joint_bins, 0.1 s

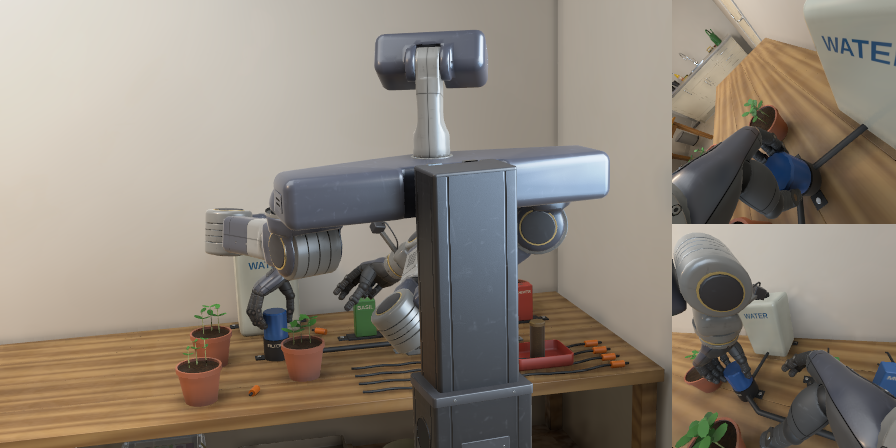R joints -68 54 83 99 -4 -76 -6, 538 34 139, 5 72 -69, 100 -7 0, 87, tips 15 -4 124, 24 98 125, 6 97 125, -10 40 66, -21 39 60. L joints 14 85 -98 55 63 -97 122, 607 183 89, -2 -9 -100, -18 -98 9, 47, tips 16 -17 124, 21 -78 125, 3 -79 125, -13 -71 122, -27 -73 109. Torso joints 613. Base. Camera -1425 520 754, 95 -23 -21, -24 -97 -5

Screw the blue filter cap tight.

128 128 128 128 128 128 128 231 128 128 128 128 128 128 128 128 128 128 128 128 128 128 128 140 133 121 147 126 148 101 84 127 131 130 128 126 129 128 127 129 128 128 128 128 128 128 127 128 128 128
